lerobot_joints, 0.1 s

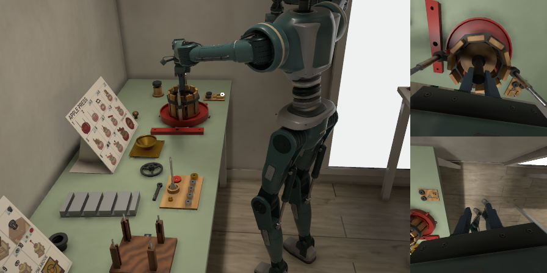R joints 105 73 -100 105 -85 94 68, 422 -378 330, 0 -1 -100, -59 -81 1, 34. L joints 79 21 -91 58 -96 80 76, 588 156 173, 0 0 -100, 62 -78 0, 24. Torso joints 498. Base. Camera -834 1377 973, 62 -60 -51, -71 -71 -4
{"right_j1.pos": 105.3, "right_j2.pos": 72.7, "right_j3.pos": -100.0, "right_j4.pos": 105.2, "right_j5.pos": -84.8, "right_j6.pos": 93.5, "right_j7.pos": 68.0, "right_grip.pos": 31, "left_j1.pos": 78.7, "left_j2.pos": 21.0, "left_j3.pos": -91.0, "left_j4.pos": 58.0, "left_j5.pos": -96.5, "left_j6.pos": 80.0, "left_j7.pos": 76.3, "left_grip.pos": 21, "t1.pos": 497.8, "forward.pos": 0.0, "left.pos": 0.0, "turn_left.pos": 0.0}

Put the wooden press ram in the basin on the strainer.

{"right_j1.pos": 105.3, "right_j2.pos": 72.8, "right_j3.pos": -100.0, "right_j4.pos": 105.3, "right_j5.pos": -84.8, "right_j6.pos": 93.5, "right_j7.pos": 68.1, "right_grip.pos": 31, "left_j1.pos": 77.3, "left_j2.pos": 20.3, "left_j3.pos": -91.3, "left_j4.pos": 56.5, "left_j5.pos": -97.1, "left_j6.pos": 78.4, "left_j7.pos": 75.7, "left_grip.pos": 0, "t1.pos": 498.1, "forward.pos": 0.0, "left.pos": -0.1, "turn_left.pos": 0.0}
